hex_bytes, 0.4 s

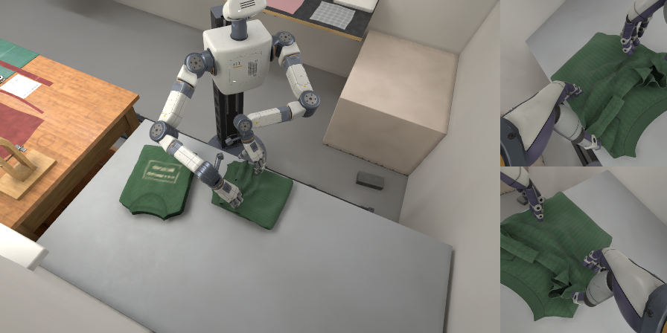R -50 1234 639, -11 98 15, 93 15 -32, 62, tips 15 13 125, 21 89 126, 4 91 125, -13 89 121, -28 91 109. L 41 1234 805, -17 99 0, -74 -12 67, 96, tips 15 12 123, 21 -106 124, 4 -107 125, -13 -107 121, -28 -103 103. Base. Camera 1299, 3 84 54, 100 -4 0

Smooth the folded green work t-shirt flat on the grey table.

7C08086FC80680282F4657F86F080D7FF83F7F580081280C8018118007FE81B7FA7F870671B8007D29D1000800800800800800800800800800800800800800800800800800800
